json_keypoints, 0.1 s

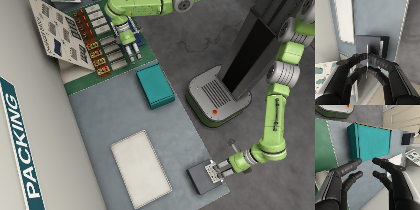R 616 -187 971, 2 62 -79, 10 78 61, 24, tips 18 -20 147, 18 19 146, -18 20 146, -18 -20 147. L 565 464 945, 64 -6 -76, -76 7 -64, 0, tips 18 6 146, 18 -6 145, -18 -5 146, -18 6 145. Base. Camera 804 392 1886, -17 -32 -93, -87 50 -2
{"right": {"points": [613.0, -260.5, 1065.7, 613.6, -203.8, 957.8, 617.8, -169.7, 984.5], "thumb": [18.2, -20.1, 146.9], "index": [18.4, 19.4, 146.3], "middle": [-18.4, 20.1, 146.4], "ring": [-18.4, -20.0, 146.6]}, "left": {"points": [487.7, 471.2, 1037.1, 557.1, 464.7, 938.9, 572.3, 463.3, 951.8], "thumb": [18.3, 5.6, 145.6], "index": [18.4, -5.9, 145.4], "middle": [-18.4, -5.3, 146.3], "ring": [-18.4, 5.9, 145.3]}, "base": [0.0, 0.0, 0.000]}

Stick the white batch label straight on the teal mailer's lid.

{"right": {"points": [612.3, -260.9, 1065.5, 613.0, -204.0, 957.7, 617.1, -170.0, 984.4], "thumb": [18.2, -19.6, 147.0], "index": [18.4, 20.3, 146.5], "middle": [-18.4, 20.6, 147.0], "ring": [-18.4, -19.6, 146.9]}, "left": {"points": [489.5, 471.1, 1046.9, 559.0, 464.3, 948.8, 574.2, 463.0, 961.7], "thumb": [18.3, -3.9, 140.9], "index": [18.4, 7.4, 139.1], "middle": [-18.4, 10.5, 138.0], "ring": [-18.4, -9.0, 138.3]}}
